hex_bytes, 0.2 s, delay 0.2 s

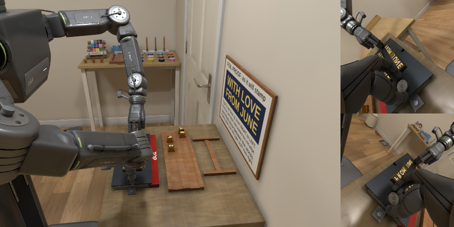R -119 517 563, -1 100 2, -25 -2 97, 32, tips 13 17 105, 20 61 105, 5 61 106, -8 34 55, -18 33 49. L -142 515 803, 0 100 -3, 0 3 100, 31, tips 13 -17 104, 20 -61 105, 5 -61 105, -8 -34 55, -18 -33 50. Base. Camera 555, 0 47 88, 100 0 0

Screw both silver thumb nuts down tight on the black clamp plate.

7FE8028057FD8283D49B08008008008008008008008008008008008008008008007FC7EC80280F7C94B79D3800800800800800800800800800800800800800800800800800800
